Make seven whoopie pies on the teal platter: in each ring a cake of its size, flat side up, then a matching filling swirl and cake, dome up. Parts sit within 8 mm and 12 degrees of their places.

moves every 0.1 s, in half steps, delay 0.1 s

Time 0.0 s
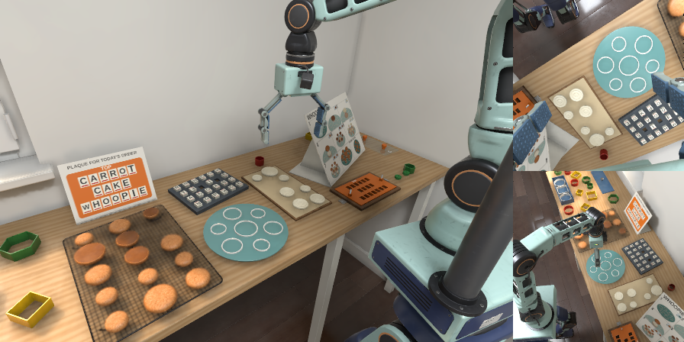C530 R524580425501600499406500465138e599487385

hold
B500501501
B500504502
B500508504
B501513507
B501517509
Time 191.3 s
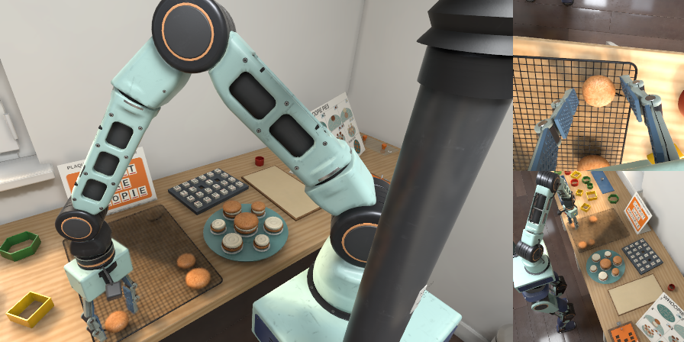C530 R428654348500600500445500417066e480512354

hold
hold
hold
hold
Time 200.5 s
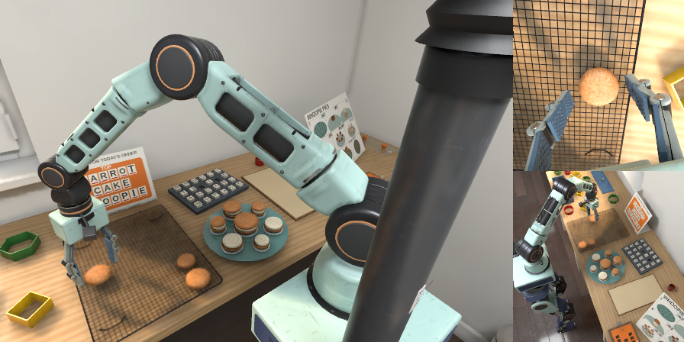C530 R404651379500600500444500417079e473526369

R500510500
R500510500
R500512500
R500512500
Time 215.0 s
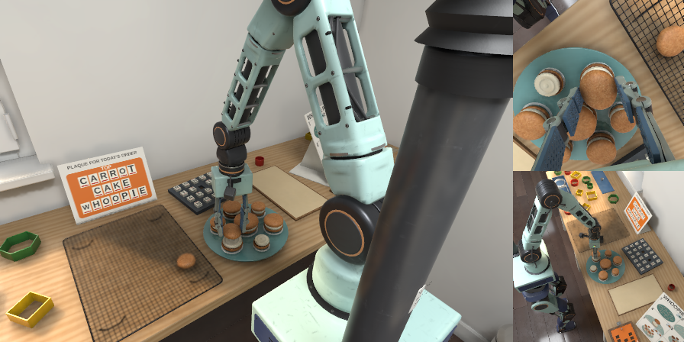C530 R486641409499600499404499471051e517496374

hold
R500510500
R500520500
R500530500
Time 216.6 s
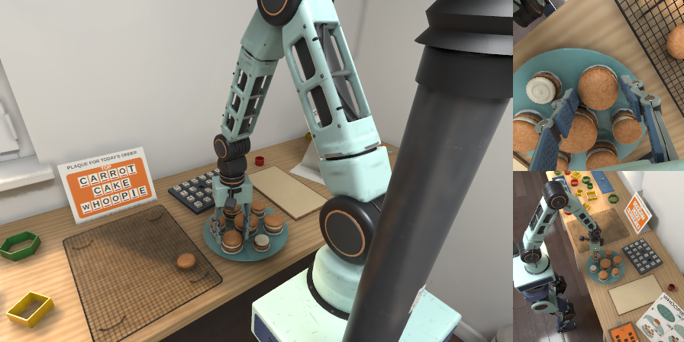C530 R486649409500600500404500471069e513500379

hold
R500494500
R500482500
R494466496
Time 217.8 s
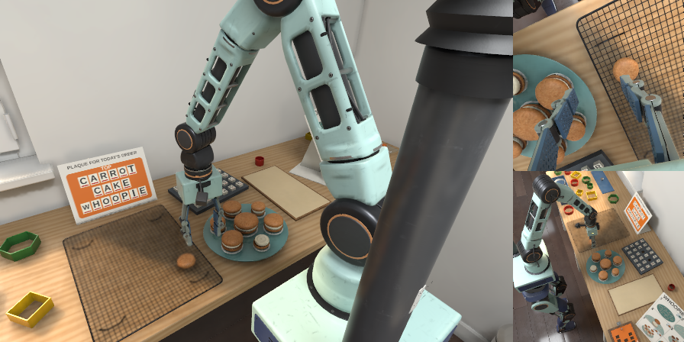C530 R466639397500600500414500449066e509497369

R464534480501488502500
R482522489501492502500
R494510496
hold
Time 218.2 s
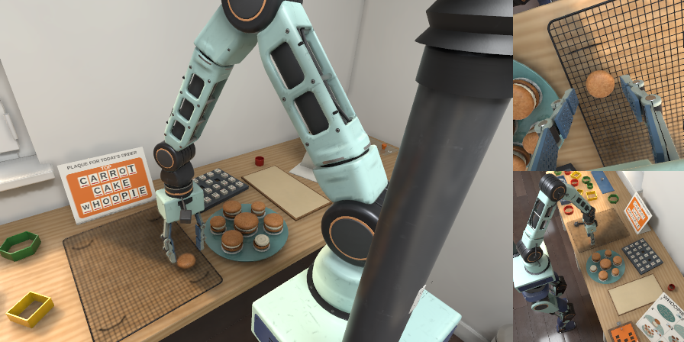C530 R457646392500600500420500441066e501502371

R500498500
hold
hold
hold
R498504501
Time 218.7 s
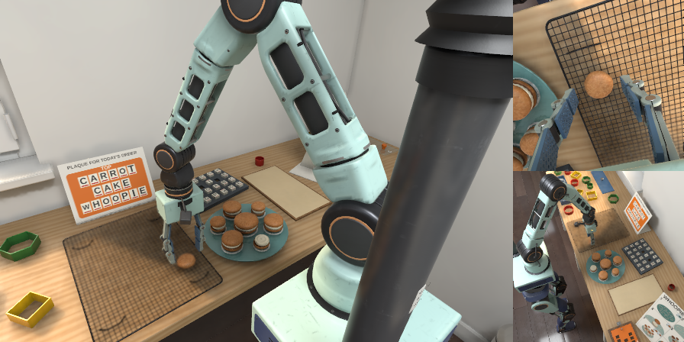C530 R457646392500600500420500440066e501502371

R499508503
R499510503
R501510502
R500512500
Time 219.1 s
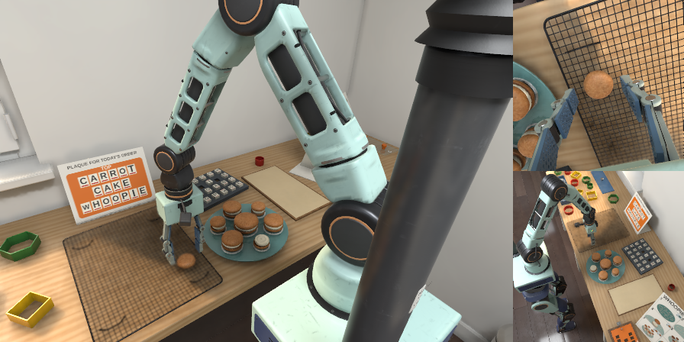C530 R457648392500600500420500440066e500503372

R500512500
R500510500
R500510500
R500510500
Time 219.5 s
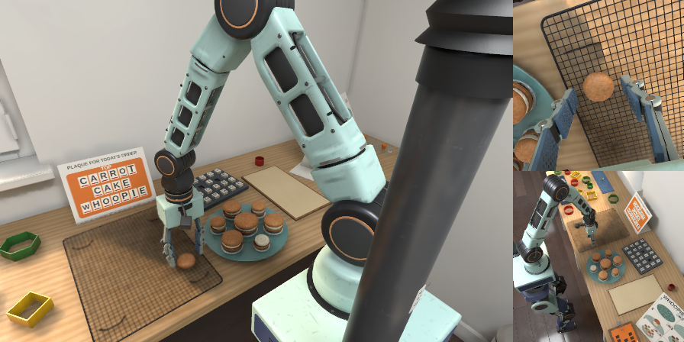C530 R457650392500600500420500440066e498504373

R500510500
R500510500
R500510500
R500510500
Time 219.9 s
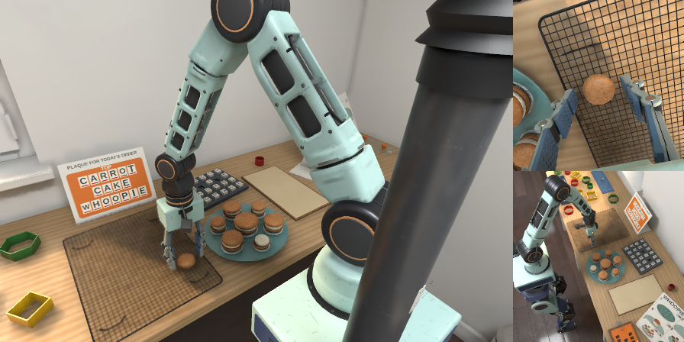C530 R457653392500600500420500440066e497505373

R500510500
R500510500
R500510500
R500500500
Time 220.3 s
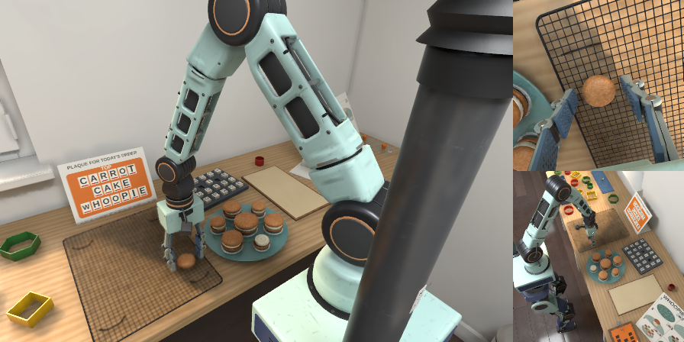C530 R457654392500600500420500440066e496506374

hold
hold
hold
hold
hold
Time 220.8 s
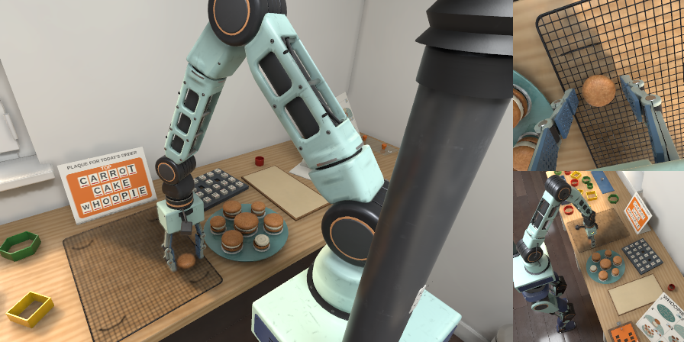C530 R457654392500600500420500440066e496506374

R499498498
R499496498500500500470
hold
hold
hold
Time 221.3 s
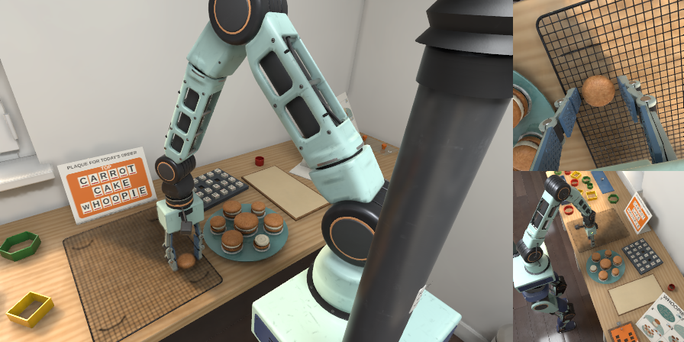C530 R457654392500600500420500440052e496506374

hold
hold
hold
hold
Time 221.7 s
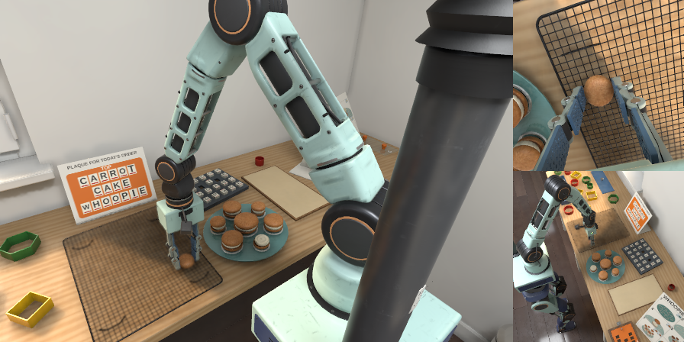C530 R457654392500600500420500440041e496506374

hold
R500490500
R503476501500500500495
R509458503500502500500
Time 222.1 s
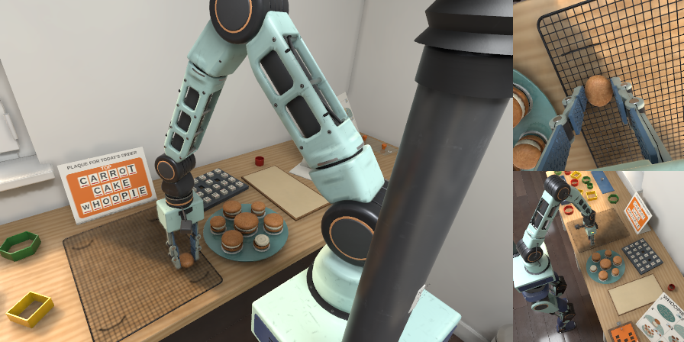C530 R457652392500600500420500440039e497505373

R521448508500504500500
R543450515500508500500
R564460523499514498500
R579470529499516498500
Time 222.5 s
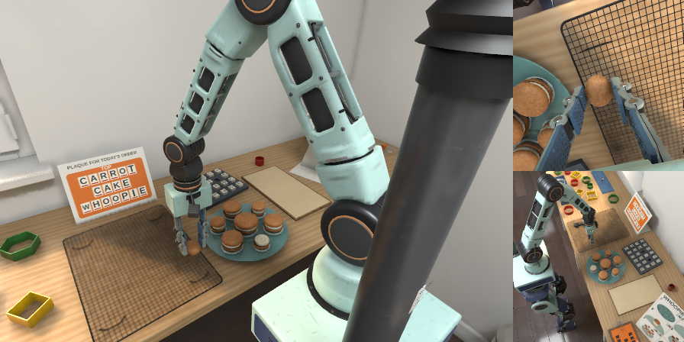C530 R463642395499600500417500444038e505499370

R587478533499516498500
R591486533500518500507
R593494533499518498500
R593502533499518498500
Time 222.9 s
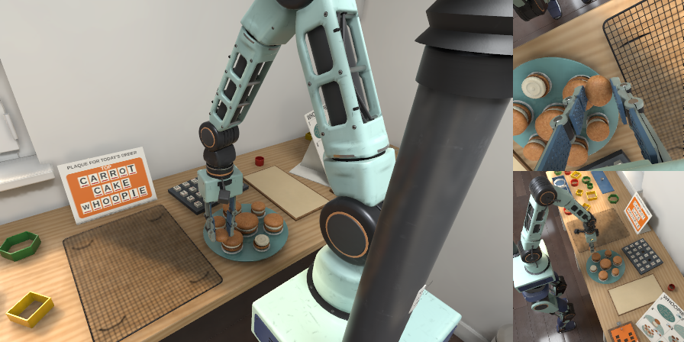C530 R482637402499600500411499455038e517493369

R588508532499518498500
R586512531501518497500
R576514527501516497500
R557512521502512499500
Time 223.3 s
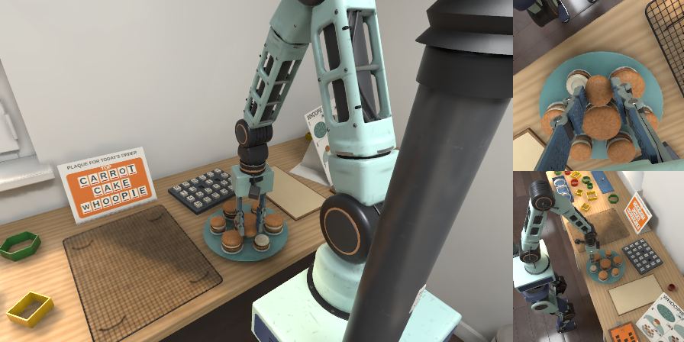C530 R501639408500600500405500468038e524492371

R536508513500506500500
R518504504499502498500
hold
hold
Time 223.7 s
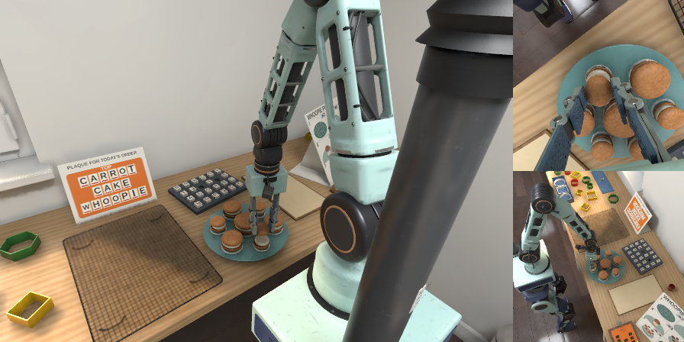C530 R508641411500600499404500472038e527493373

R498508501
R498520501
R498532501
R500536500
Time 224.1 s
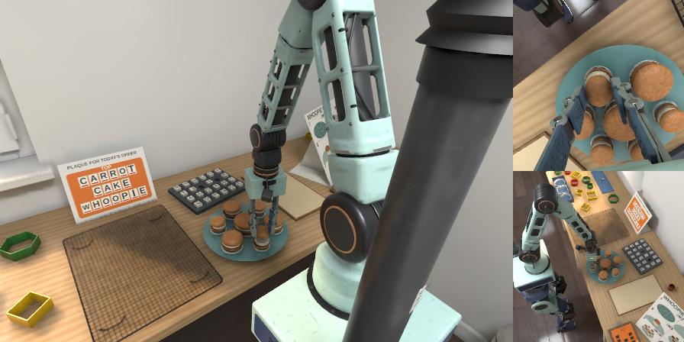C530 R508644411500600499404500472038e526494375

R500526500
R500514500
hold
hold
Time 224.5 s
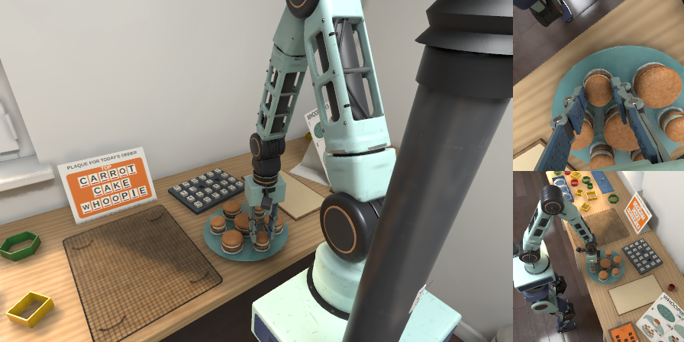C530 R508648411500600500404500472038e523497380

hold
hold
hold
R500502500500500500518
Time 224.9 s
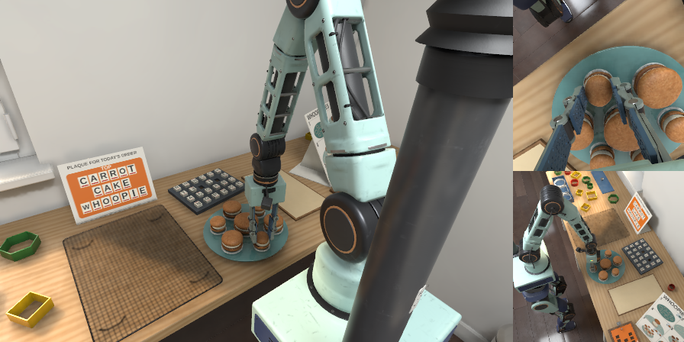C530 R508648411500600500404500472038e524497380

hold
hold
hold
hold
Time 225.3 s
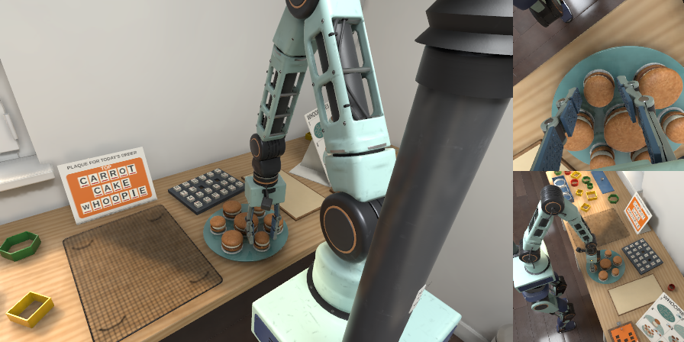C530 R508649411500600499404500472056e523497380

hold
R500498500
R500490500
R500478500
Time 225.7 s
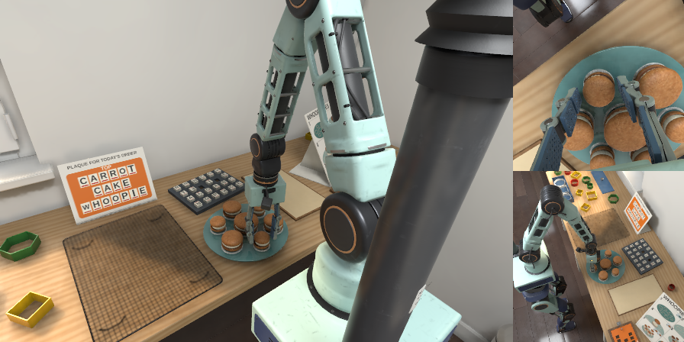C530 R508648411500600500404500472056e523497380

R500460500
R499442503500498500513
R496432508500490500500
R492432513500484500531
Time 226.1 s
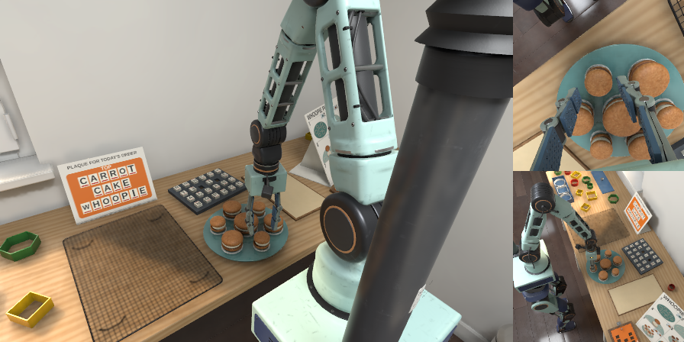C530 R507638411500600500405500470058e527493373

R489434518500476500500
R487434523500470500529
R487438523499470498500
R487444523499472498516
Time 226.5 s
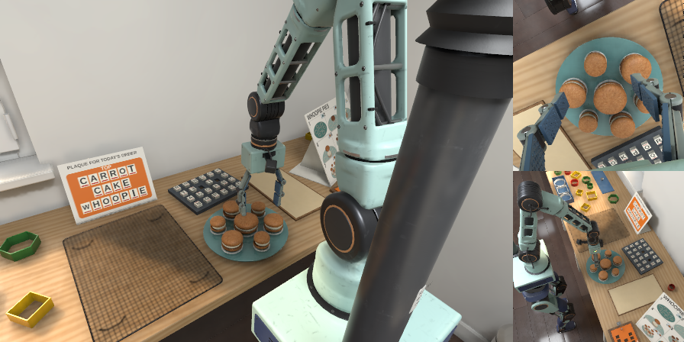C530 R505624415500600500412500453100e533488363

R491458518500478500500
R495474510500486500500
R497488505
hold
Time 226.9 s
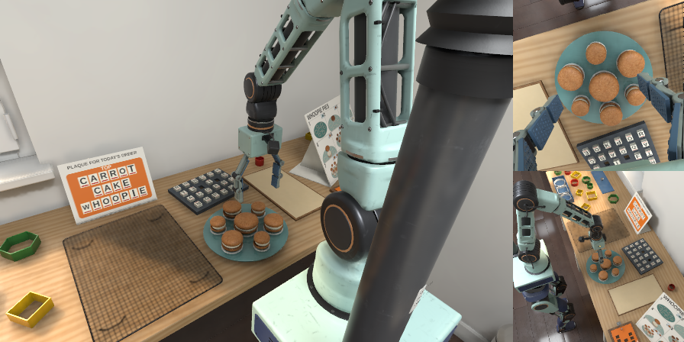C530 R503616419500600500419500441110e534487359

hold
hold
hold
hold
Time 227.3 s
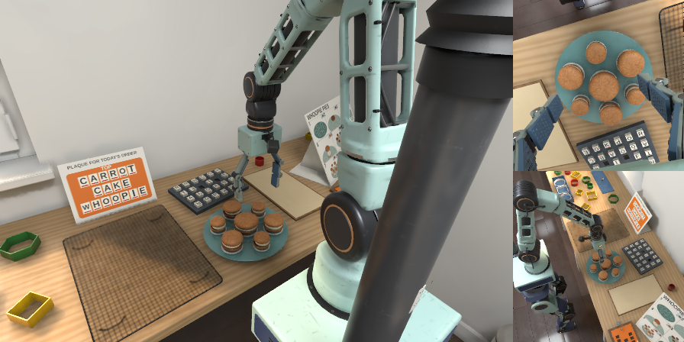C530 R503616419500600500419500441110e534487359

hold
hold
hold
hold
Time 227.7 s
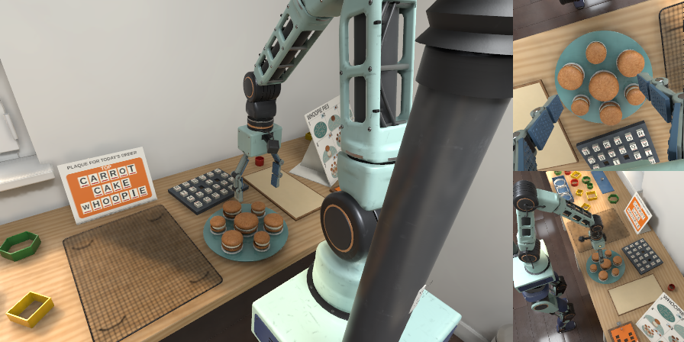C530 R503616419500600500419500441110e534487359

done
